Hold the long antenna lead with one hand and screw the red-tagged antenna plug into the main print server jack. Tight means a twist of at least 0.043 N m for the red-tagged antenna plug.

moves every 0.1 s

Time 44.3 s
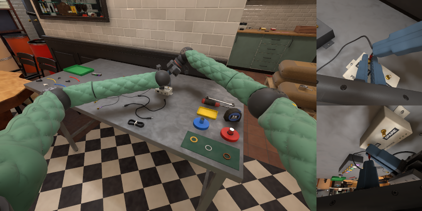C536 R508597457433574499518515403000e596567341 L507606458508557582600500491008e385580370

R502499499 L502499499500537501500e465492483
R501499499 L502499499500538501500
L502499499500536501500e476485488
R501499499 L502499499501530501500
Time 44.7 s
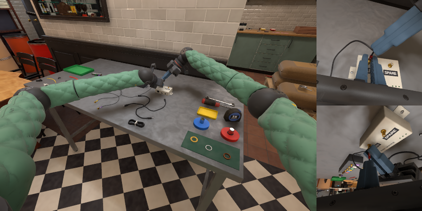C536 R509597458433574499518515403000e596567342 L508606459550558564580499439008e370574363

L502499498502525501500
L502499498501523501500
R501498498 L502499499501522500500
L502499499501521500500
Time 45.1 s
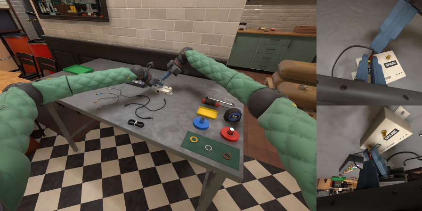C536 R509597458433574499518515403000e596567341 L508606458570558542552499414008e366569361

L502499499501521501500e513520506
L502499499501524501500e521541507
L502499499501528500500e529545510
L502499498501531499500
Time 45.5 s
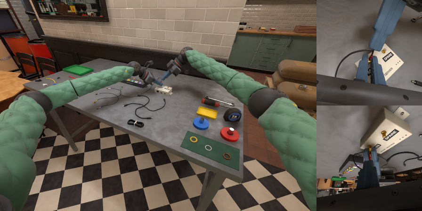C536 R508597457433574499518515403000e596567341 L508606457580558513517499402008e371581363

L502499498501534499500
L501499498502535499500
L502499498502528499500
L502499499501518500511
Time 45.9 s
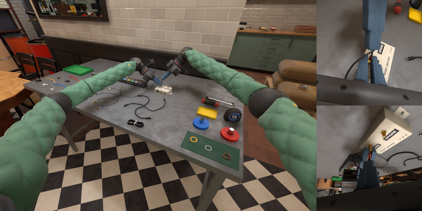C536 R508597457433574499518515403000e596567340 L508606456578557474469499405008e387585370

L501499499501508500500
R500499498
L500499499
R502499499 L502498499500497500500
